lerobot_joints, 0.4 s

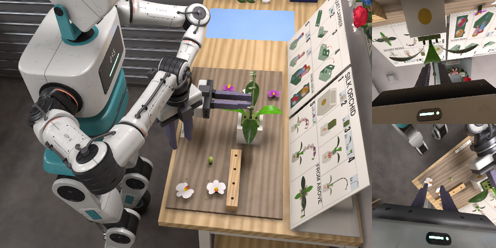R joints 117 44 -97 119 113 -92 118, 363 -161 218, 0 0 -100, 70 71 0, 40. L joints 76 19 -114 117 -21 -105 110, 542 52 171, 100 1 0, -1 100 -1, 24. Torso joints 380. Base. Camera 549 -896 1149, -15 64 -75, 99 16 -6
{"right_j1.pos": 117.4, "right_j2.pos": 44.0, "right_j3.pos": -97.0, "right_j4.pos": 118.6, "right_j5.pos": 113.0, "right_j6.pos": -91.7, "right_j7.pos": 118.2, "right_grip.pos": 31, "left_j1.pos": 76.2, "left_j2.pos": 19.3, "left_j3.pos": -114.3, "left_j4.pos": 116.9, "left_j5.pos": -21.0, "left_j6.pos": -104.6, "left_j7.pos": 109.5, "left_grip.pos": 19, "t1.pos": 379.8, "forward.pos": 0.0, "left.pos": 0.0, "turn_left.pos": 0.0}

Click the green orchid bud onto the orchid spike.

{"right_j1.pos": 114.6, "right_j2.pos": 51.8, "right_j3.pos": -93.2, "right_j4.pos": 111.0, "right_j5.pos": 115.4, "right_j6.pos": -87.4, "right_j7.pos": 107.0, "right_grip.pos": 3, "left_j1.pos": 74.1, "left_j2.pos": 20.7, "left_j3.pos": -113.5, "left_j4.pos": 124.7, "left_j5.pos": -23.5, "left_j6.pos": -107.6, "left_j7.pos": 102.3, "left_grip.pos": 22, "t1.pos": 379.7, "forward.pos": 0.0, "left.pos": 0.0, "turn_left.pos": 0.0}
